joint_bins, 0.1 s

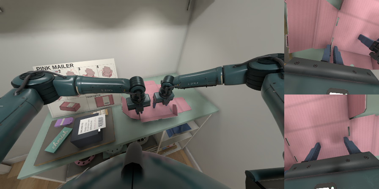R joints 97 31 -122 92 -94 55 53, 517 -153 16, 18 3 -98, 18 -98 0, 76. L joints 87 14 -99 96 -102 78 -86, 440 -12 59, 14 -3 -99, 16 -99 6, 11. Torso joints 361. Base. Camera 110 -5 495, 73 -5 -68, -7 -100 0

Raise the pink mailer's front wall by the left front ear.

128 128 128 128 128 128 128 177 128 128 128 128 128 128 128 51 128 128 128 128
